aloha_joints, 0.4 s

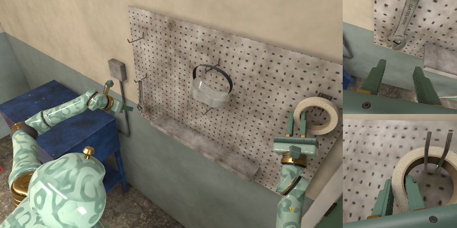R joints 65 39 -29 86 -131 5 -23, 672 -277 1456, 78 34 52, 11 -90 42, 21. L joints 77 74 -59 107 -137 75 18, 564 407 1212, 75 -2 -66, 4 -100 7, 46. Torso joints 410. Camera -2 -331 1939, 59 48 -65, 63 -78 0
[1.341, 1.285, -1.023, 1.871, -2.387, 1.303, 0.320, 0.42, 1.133, 0.673, -0.504, 1.500, -2.285, 0.092, -0.405, 0.19, 0.410]

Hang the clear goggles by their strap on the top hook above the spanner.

[1.341, 1.285, -1.023, 1.871, -2.387, 1.304, 0.319, 0.42, 1.131, 0.673, -0.501, 1.502, -2.289, 0.102, -0.405, 0.38, 0.410]
